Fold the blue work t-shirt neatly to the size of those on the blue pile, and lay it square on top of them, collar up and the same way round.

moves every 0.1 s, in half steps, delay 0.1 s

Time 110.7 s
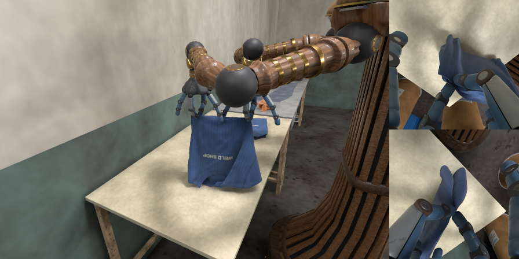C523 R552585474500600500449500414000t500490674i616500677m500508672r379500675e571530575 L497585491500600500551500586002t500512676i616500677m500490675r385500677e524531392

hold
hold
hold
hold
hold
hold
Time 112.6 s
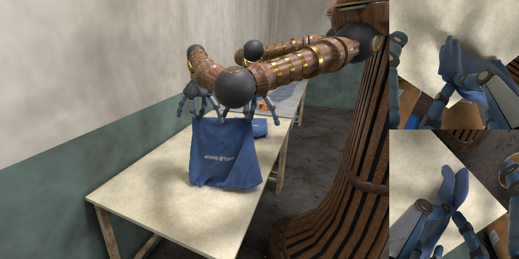C523 R554588478499600499450499414000t500490674i616500677m500508672r379500675e573531580 L498590495499600499551502586002t500512676i616500677m500490675r385500677e523533396

R513520536496500501500 L513536534496500501500
R514522538496500501500 L513534536496500501500e489510539
R516526540496500501500 L515536536496500503500e490510541
R516528542494500501500 L516536538496500503500e490514543
R516530542 L516536540496500503500e490516545
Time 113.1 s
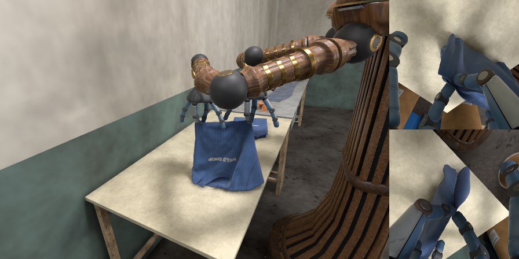C523 R557595488498600494450494414000t500490674i616500677m500508672r379500675e580538593 L501601504498600494551506586002t500512675i616500677m500490675r385500677e520537406

R514532542496500501500 L514536540494500503500
R515536544496500503500 L514534540
R517538546496500503500 L514534542496500503500
R517538544496500501500 L516534542496500503500
R517538546496500501500 L516534542496500501500e494512554
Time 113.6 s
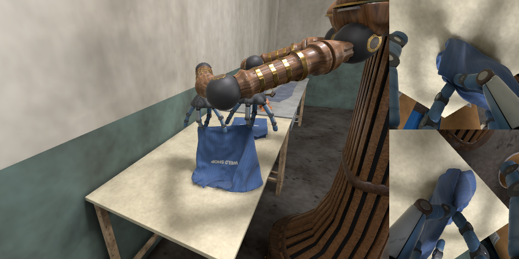C523 R560605500497599490450490414000t500490674i616500677m500508672r379500675e591546606 L504611515497599490551510586002t500512675i616500677m500490675r385500677e518541419

R515538546494500501500 L516534542496500501500e495508556
R517540546496500501500 L517534544496500503500
R517538548496500503500 L517534546496500503500
R517538548494500501500e557518550 L517536544496500503500
R517538548494500501500 L517536544494500503500
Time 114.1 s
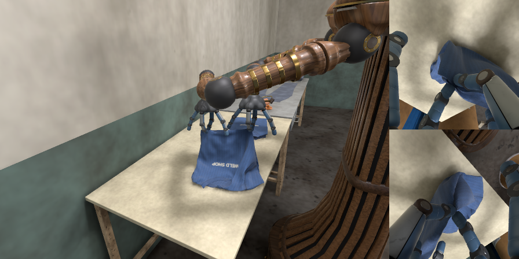C523 R564617513496599485450485415000t500490674i616500677m500507672r379500675e605553620 L508622527496599485550515585002t500512675i616500677m500490675r385500677e518545434

R517538548496500503500 L515534544494500503500
R517536546496500501500 L515534544496500503500
R514534542496500501500 L516532540496500503500e506510554
R513528536 L514526532e505504546
R512522528498500500500 L509518525498500502500
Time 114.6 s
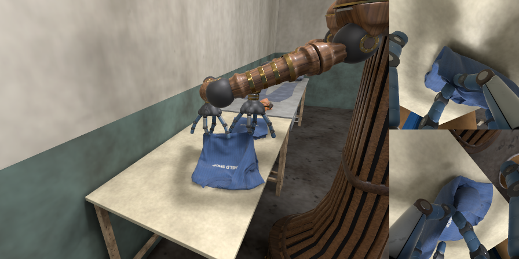C523 R568627525494598481450481415000t500490674i616500677m500507672r379500675e621558630 L512631539494598481550520584002t500512675i616500677m500490675r385500677e520548449

R507514517498502500500 L507512515
R503508507 L505506507
R503502504
R502500500 L500498500
hold
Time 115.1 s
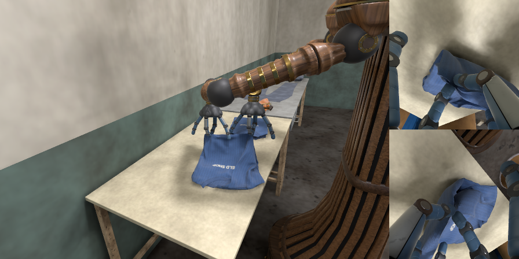C523 R569629528494598480450480416000t500490674i616500677m500507672r379500675e625559632 L512633541494598480550520584002t500512675i616500677m500490675r385500677e520549452

hold
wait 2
R502498498 L501498496
R501498496
hold
hold
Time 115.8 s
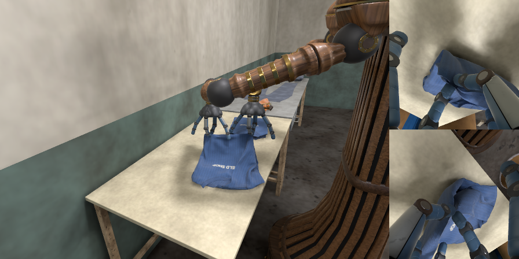C523 R569629527494598481450480416000t500490674i616500677m500507672r379500675e624559631 L512633541493598480550520584002t500512675i616500677m500490675r385500677e520549451

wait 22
R499496496 L501496496
R498490490 L498490492500502500500
R494484481502500500500 L496482489502502500500
R488478472504502499500 L495476485504502497500
R483470463506504499500 L490468478506502497500
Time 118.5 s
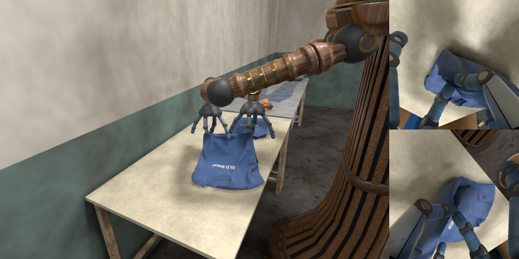C523 R567626524495598482449482416000t500490674i616500677m500507672r379500675e619558628 L511630539494598482551519584002t500512675i616500677m500490675r385500677e520548448

R477462458508504498500e433476460 L484462472508502498500
R474458452510502498500e426470453 L484456471507504497500
R472456448508502498500e428472447 L482456471507504497500
R472456450507504497500e434474446 L478456470507504497500
R472456452507504497500e438472445 L476454470507504497500
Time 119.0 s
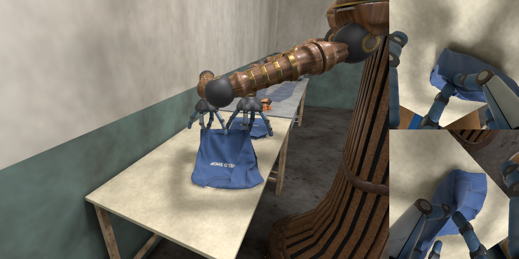C523 R559615511497599490446490417000t500490674i616500677m500507672r379500675e600550615 L506619532496599490554511583002t500512675i616500677m500490675r385500677e518544435

R470456453508504498500e440470442 L476454470507504497500
R468456453508504498500e444468442 L476456470507504497500e498480460
R469458455508504498500e448466441 L473456468507504497500e499478462
R469458455508504498500 L472454469508504498500
R469456455506504499500 L472456469506504497500
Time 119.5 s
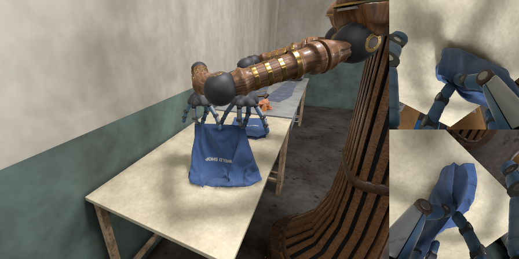C523 R550603499499600498442498418000t500490674i616500677m500507672r379500675e584541598 L498607523499600498558503581002t500512675i616500677m500490675r385500677e517539422

R467456457504504499500 L470456469504504497500
R462456461502504502500 L466456470502504500500
R458456461500506502500 L462456471500504500500e497472484
R456456464 L458456472500504500500e496468489
R453458466500504500500 L454456472500506500500e497474493
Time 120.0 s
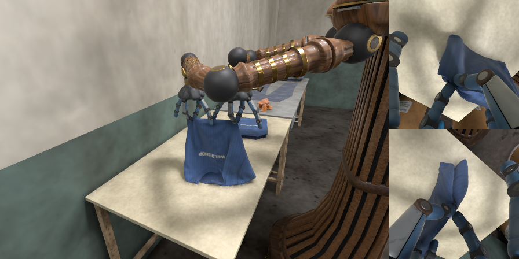C523 R538591487500600500439500421000t500490674i616500677m500507672r379500675e575533584 L486595515500600500561500579002t500512676i616500677m500491675r385500677e517532415

R447456468500506502500 L450456471500506500500e497470493
R445458468500506502500 L445458470498504500500
R445458470498506502500e483468454 L445458470498504502500
R448462473498504502500e485468456 L450462475500504502500
R457466480498504502500e488474462 L457466480500504502500
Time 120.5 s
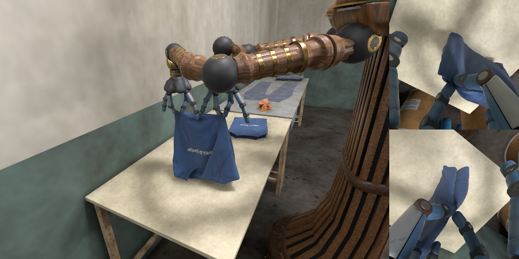C523 R522580478500600500435500424000t500490674i616500677m500507672r379500675e569524570 L471584506500600500565500576002t500512676i616500677m500490675r385500677e516524413

R468474484 L466474484
R478482492500502502500 L480482490500502500500
R489488496 L489488496
R498494498 L498492498498500502500
hold
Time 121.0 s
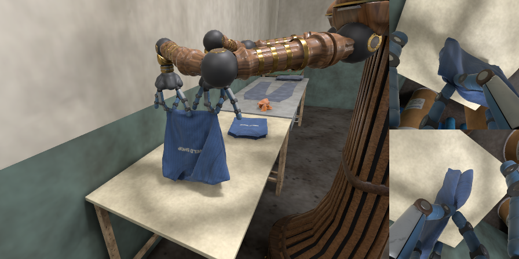C523 R515576476500600500434500425000t500490674i616500677m500507672r379500675e568520565 L464580504500600500567500575002t500512676i616500677m500490675r385500677e516521413

R504498501 L504498501
hold
hold
hold
R505498503
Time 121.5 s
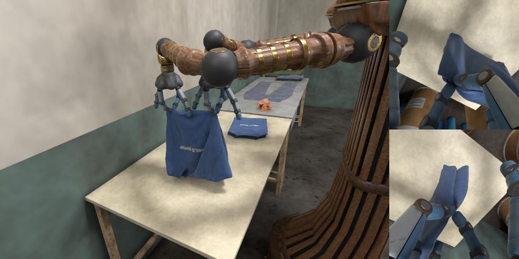C523 R515576476500600500434500425000t500490674i616500677m500507672r379500675e568520565 L464580504499600500567500575002t500512676i616500677m500490675r385500677e516521413

L505496503
hold
hold
hold
R504498501
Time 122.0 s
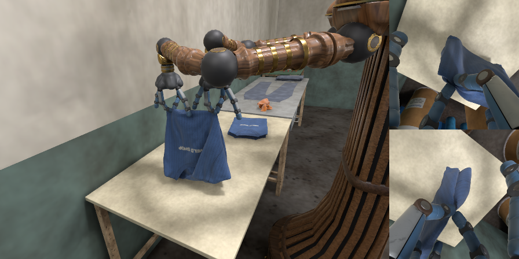C523 R516576476500600500434500425000t500490674i616500677m500507672r379500675e568521565 L465580504499600500567501575002t500512676i616500677m500490675r385500677e516521413

hold
hold
hold
hold
hold
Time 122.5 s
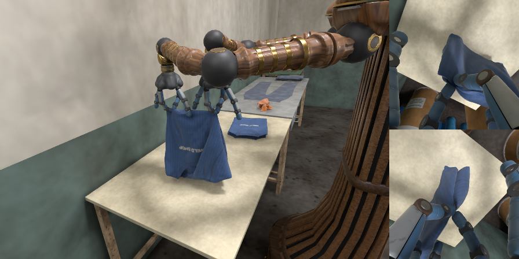C523 R516576476500600500434500425000t500490674i616500677m500507672r379500675e568521565 L465580504499600500567501575002t500512676i616500677m500490675r385500677e516521413

hold
hold
hold
hold
hold
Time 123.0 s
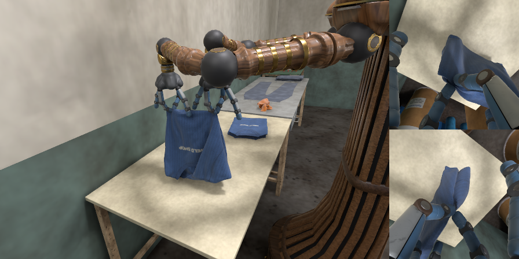C523 R516576476500600500434500425000t500490674i616500677m500507672r379500675e568521565 L465580504499600500567500575002t500512676i616500677m500490675r385500677e516521413

hold
hold
hold
hold
hold
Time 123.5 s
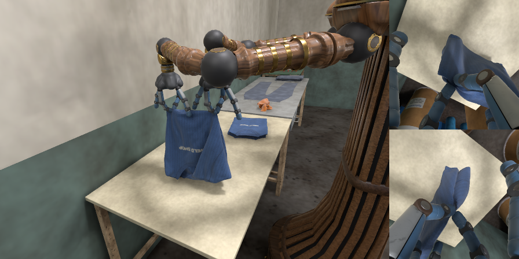C523 R516576476500600500434500425000t500490674i616500677m500507672r379500675e568521565 L465580504499600500567501575002t500512676i616500677m500490675r385500677e516521413

hold
hold
B500502500
B500508500
B501517500
B501527500
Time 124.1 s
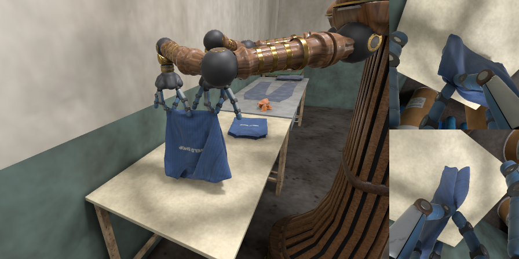C523 R515576475500600500434500425000t500490674i616500677m500507672r379500675e566521562 L464580503499600499567501575002t500512676i616500677m500490675r385500677e514521410

B501536500
L501500494 B502542500
B502546500
B502549500
B502548500
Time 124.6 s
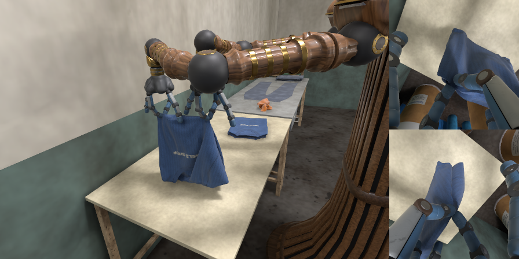C523 R504576454500600500434500425000t500490674i616500677m500507672r379500675e555521541 L453580482500600500567500575002t500512676i616500677m500490675r385500677e503521389

B502545500
B502541500
B501535500
B501527500
B501518500
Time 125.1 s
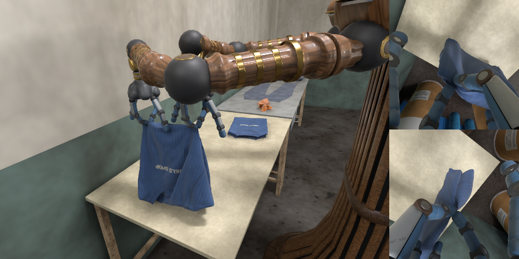C523 R493576434500600500434500425000t500490674i616500677m500507672r379500675e545521523 L442580462500600500567500575002t500512676i616500677m500490675r385500677e493521371

hold
hold
hold
hold
hold
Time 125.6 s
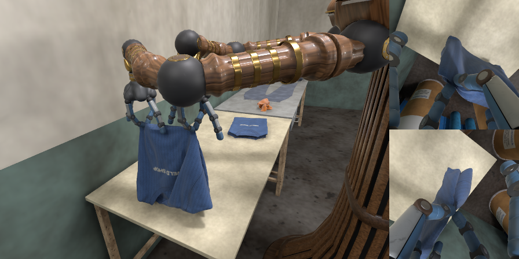C523 R492576433500600500433500425000t500490674i616500677m500507672r379500675e544521522 L441580461499600500567501574002t500512676i616500677m500490675r385500677e492521370

hold
hold
hold
hold
L505496503
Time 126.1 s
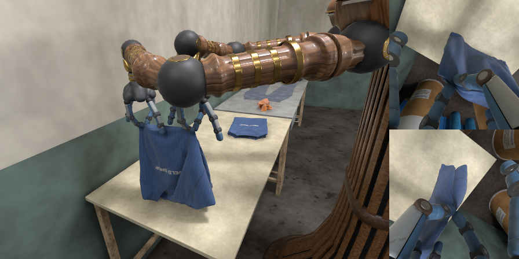C523 R492576431500600500434500425000t500490674i616500677m500507672r379500675e544521521 L441580459500600500567500575002t500512676i616500677m500490675r385500677e492521369

L504498501
R504502501 L504502501
R507508503 L505506503
R508512509498500500500 L507512507498500500500
R509516515 L511520512
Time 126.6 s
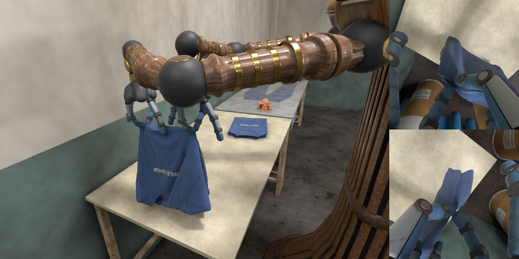C523 R492577432500600500434500425000t500490674i616500677m500507672r379500675e545522522 L441581460500600500567501575002t500512676i616500677m500490675r385500677e492522370

R512522522496500503500 L512526520496500503500
R517530523496500503500 L515532524496500503500
R520536529496500503500 L519538527496500503500
R520540531494500503500 L520544529494500503500e496516533
R523544534494500503500 L521544533494500503500e497514535
